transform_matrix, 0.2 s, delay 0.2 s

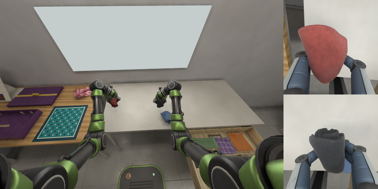R 618 -182 908, 14 2 -99, 10 -100 0, 15, tips 0 -16 144, 12 16 146, -12 17 145. L 638 206 922, 12 0 -99, 4 -100 0, 15, tips 0 15 144, 12 -16 146, -12 -17 146. Base. Head -3 49. Camera 113 -4 1606, 66 -3 -75, -5 -100 0
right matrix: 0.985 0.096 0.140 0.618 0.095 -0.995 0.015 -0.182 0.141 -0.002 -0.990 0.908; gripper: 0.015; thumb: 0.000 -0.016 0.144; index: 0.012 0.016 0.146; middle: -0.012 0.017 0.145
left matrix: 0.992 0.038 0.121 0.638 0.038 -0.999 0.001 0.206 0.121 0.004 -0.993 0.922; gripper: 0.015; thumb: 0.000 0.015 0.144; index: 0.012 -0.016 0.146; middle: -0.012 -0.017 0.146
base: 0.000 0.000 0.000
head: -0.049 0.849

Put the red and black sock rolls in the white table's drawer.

right matrix: 0.979 0.044 0.198 0.561 0.043 -0.999 0.009 -0.183 0.198 0.000 -0.980 0.907; gripper: 0.001; thumb: 0.000 -0.012 0.143; index: 0.012 0.013 0.145; middle: -0.012 0.014 0.145
left matrix: 0.985 0.015 0.174 0.611 0.015 -1.000 0.002 0.233 0.174 0.001 -0.985 0.923; gripper: 0.001; thumb: 0.000 0.011 0.142; index: 0.012 -0.013 0.145; middle: -0.012 -0.013 0.145
head: -0.051 0.851
